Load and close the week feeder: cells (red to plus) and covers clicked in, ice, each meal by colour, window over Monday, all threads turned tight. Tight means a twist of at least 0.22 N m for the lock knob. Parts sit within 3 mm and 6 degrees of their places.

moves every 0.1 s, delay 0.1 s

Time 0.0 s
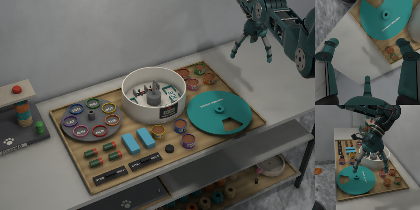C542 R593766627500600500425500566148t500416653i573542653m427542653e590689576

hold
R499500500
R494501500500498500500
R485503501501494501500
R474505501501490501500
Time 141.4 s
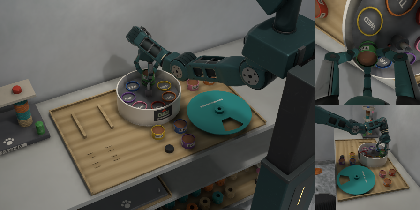C542 R486805640496600506422500437050t500466652i528516652m471516652e522750580

hold
R500504500
R500508499500500499500
R500509499
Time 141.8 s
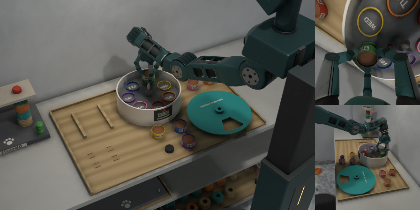C542 R487807640497600505422501437050t500466652i528516652m471516652e522750580

R499508500
R500507500
R500506500
hold
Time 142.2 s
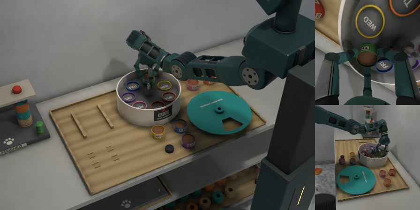C542 R487810640497600505422501437050t500466652i528516652m471516652e522750580

R500501500
hold
hold
R500500500500500499500t500508498i490494497m510493497
Rt500503499i497498499m503498499
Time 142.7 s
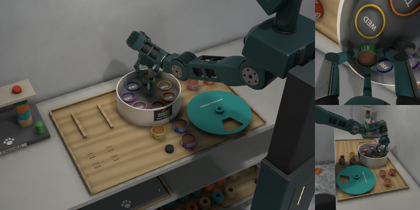C542 R487810640497600506422501437050t500466652i528516652m471516652e522750580

R500499500t500499500i501500500m499500500
R500497500t500499500m499501500
R501492500t500498500i501501500m499501500
R502485502499499500500t500498500i502501500m498501500
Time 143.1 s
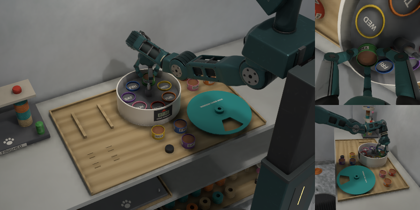C542 R487809640498600505422502437054t500465652i530517652m470517652e521749580

R511480507499494500500t500495500i506503500m495503500
R522477514498489501500t500494500i506503500m494503500
R534483521497484501500
R541492527497480502500
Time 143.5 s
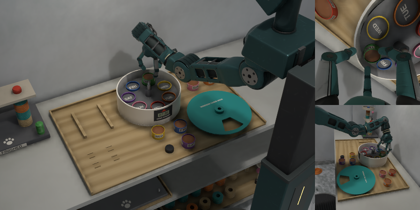C542 R495800646496600502433499426066t500458652i535520652m464521652e528755582

R543504528497478503500
R542512527498478503500
R540520526498479503500
R539525525498480503500
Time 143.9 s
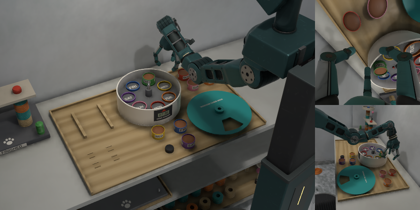C542 R513805657492600496460493409068t500458652i536521652m464521652e542761587

R536526523499482503500
R532524521499484503500
R523518515500488502500
R514511509500493501500
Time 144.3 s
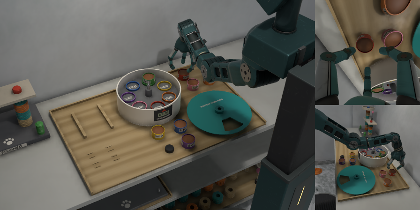C542 R527815666489599492483490402068t500458652i536521652m464521652e553762591

R506507503
R501504501
R500502500501500500500
R500501500
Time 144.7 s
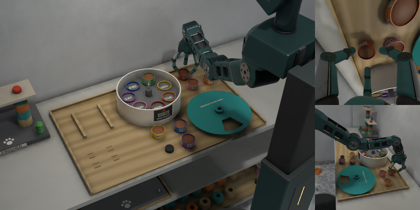C542 R529817667489599492486490401068t500458652i536521652m464521652e554762592

hold
R500500500
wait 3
R499507500t500503500i498499500m502499500
R498515500t500505500i496498500m504498500
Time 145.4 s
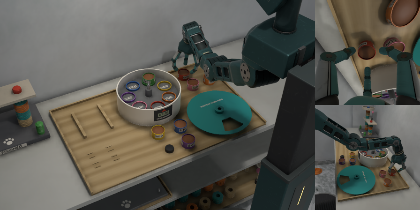C542 R529817667489599492486490401068t500458652i536521652m464521652e554762592

R498517499t500505500
R498514500t500505500i496498500m504498500
R499510500500500501500t500505500i496498500m504498500
R500505500t500505500i496498500m504498500
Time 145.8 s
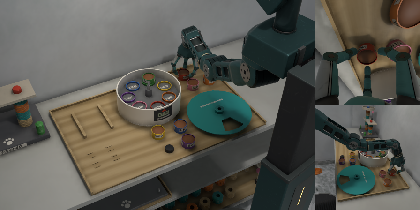C542 R528824667489599492486490401057t500464652i532518652m468519652e553761592

Rt500505500i496498500m504498500
Rt500501500i499499500m501499500
Rt500504498i494497498m506496498
R500501500t500509497i489493496m512493496
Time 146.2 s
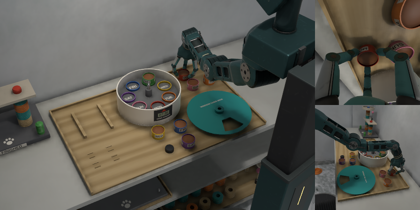C542 R528825667488599492486490401052t500467653i530517653m470517653e554762592

Rt500512496i486492495m515492495
Rt500511497
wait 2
R501498500e500496501
R501492500e500490501
R500484500e500482501
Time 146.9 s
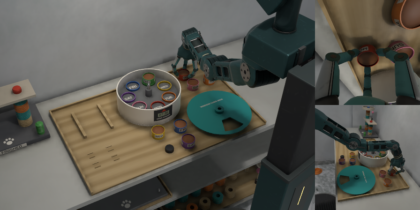C542 R528824667489599492486490401050t500468652i529517652m471517652e554761592

R499477500e499478501
R499472499e499478500
R500472499e500478500
R500475500e500477501
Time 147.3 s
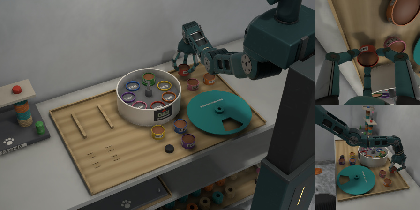C542 R528815667489599492486490401050t500468652i529517652m471517652e554753592

R500478500e500477501
R500483500e500477501
R500490500e500483501
hold
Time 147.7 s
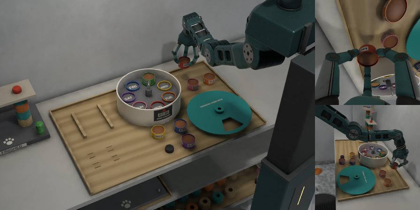C542 R528806667489599492486490401050t500468652i529517652m471517652e554743592

hold
hold
hold
R500499498500499500500
